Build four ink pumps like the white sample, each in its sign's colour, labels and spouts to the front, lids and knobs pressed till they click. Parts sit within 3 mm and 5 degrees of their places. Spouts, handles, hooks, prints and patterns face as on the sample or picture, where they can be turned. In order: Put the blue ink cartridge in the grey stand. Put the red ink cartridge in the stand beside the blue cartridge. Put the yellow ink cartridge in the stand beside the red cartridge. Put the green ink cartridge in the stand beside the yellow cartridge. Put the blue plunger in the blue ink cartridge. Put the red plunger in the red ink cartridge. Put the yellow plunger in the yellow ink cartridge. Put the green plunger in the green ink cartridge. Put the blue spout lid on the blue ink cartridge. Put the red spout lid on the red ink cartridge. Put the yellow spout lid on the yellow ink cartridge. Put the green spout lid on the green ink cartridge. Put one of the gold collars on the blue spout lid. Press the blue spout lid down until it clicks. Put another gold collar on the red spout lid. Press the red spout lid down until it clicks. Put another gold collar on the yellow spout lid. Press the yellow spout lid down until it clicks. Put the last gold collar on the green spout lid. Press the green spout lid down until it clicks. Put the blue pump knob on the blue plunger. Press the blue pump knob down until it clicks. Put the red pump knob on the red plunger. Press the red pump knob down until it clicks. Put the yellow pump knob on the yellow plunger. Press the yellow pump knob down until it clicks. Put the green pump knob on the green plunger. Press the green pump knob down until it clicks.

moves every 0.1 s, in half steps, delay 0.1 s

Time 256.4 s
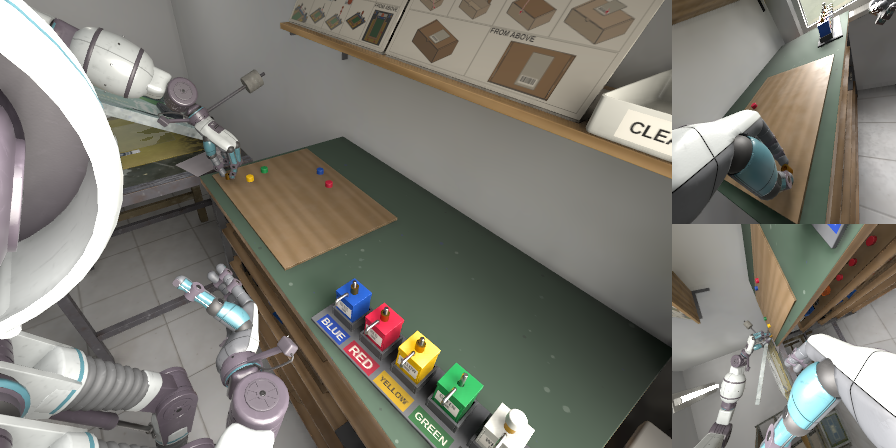C539 R445622362430451552510565576119t521486652i530630654m506630655e460605204 L420642493500600500403500524001t521456653i524425655m509446587e308526470

L538460451498504499500
L559460427498506499500t501494498i501506498m500500496
L574464407500506500500t501497499i500503499m500500496
L584468394500508500500t501498500m500499498
L586472389498508499500t501497499m500499500
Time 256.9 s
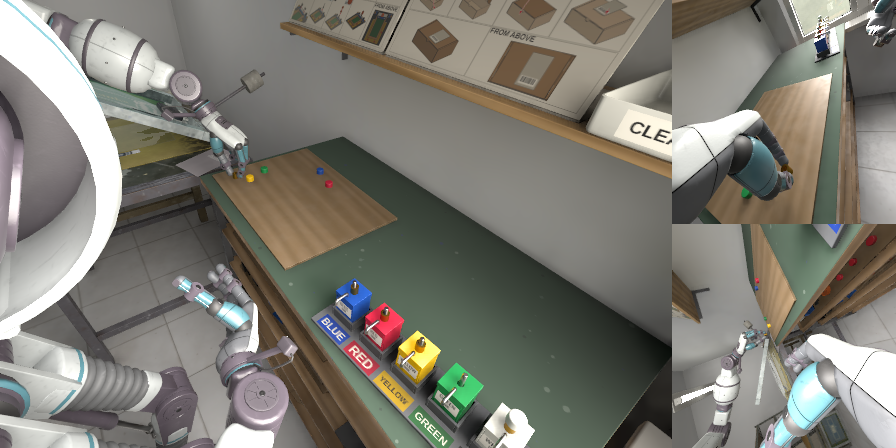C539 R445622362430451552510565576119t521486652i530630654m506630654e460605204 L432632477500600500404500528001t521457653i524425655m509446581e309525471

L587474387498508499500t501495499i500504499
L586476389498508499500
L587478387498510499500t501494498i501506498m500500499e592510554
L587478387498510499500t501493498i501507498e607502556
L588476390501510498500m500499498
